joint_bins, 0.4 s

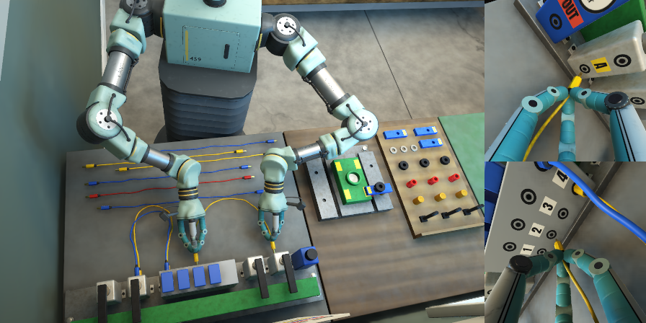R joints 89 11 -126 97 29 -75 -40, 649 11 43, 87 20 -45, -44 -10 -89, 2, tips 0 -11 146, 6 2 148, -9 2 148. L joints 75 49 -101 116 41 -84 -61, 595 251 42, 78 9 -62, 61 7 79, 4, tips 0 15 145, 7 0 149, -8 0 149. Torso joints 370. Base. Camera 870 22 1134, -43 10 -90, -4 99 13

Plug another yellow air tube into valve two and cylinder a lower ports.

125 129 129 128 123 122 133 0 128 128 128 128 128 128 128 128 128 129 129 128 127 128 131 125 5 128 128 128 128 128 128 128 128 128 128 128 128 128
